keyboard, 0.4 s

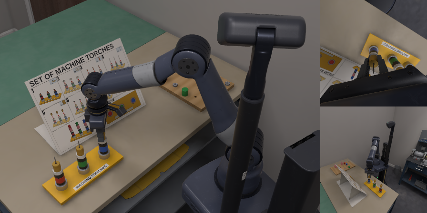R -204 1023 971, 0 100 0, 0 0 -100, 25. Base. Camera 1147, 0 67 74, 100 0 0

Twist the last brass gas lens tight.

> q3 z14
